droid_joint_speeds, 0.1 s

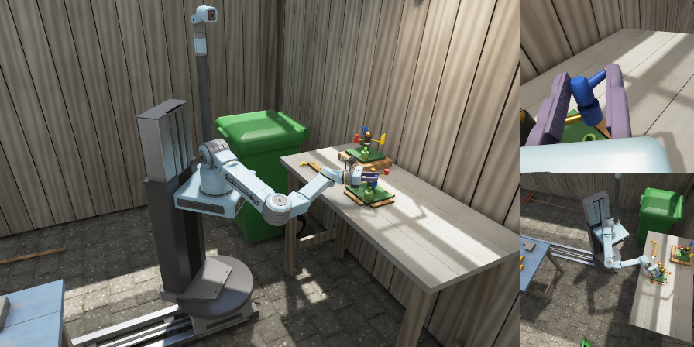R joints 37 103 90 106 5 -87 114, 739 69 139, 99 -8 15, -8 -100 0, 33. Torso joints 528. Base. Camera 656 -1247 832, -26 84 -48, 96 30 0

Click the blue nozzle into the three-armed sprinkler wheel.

[0.00, 0.00, 0.00, 0.00, 0.00, 0.00, 0.00, 1.00, 0.000, 0.000, 0.000, 0.00]
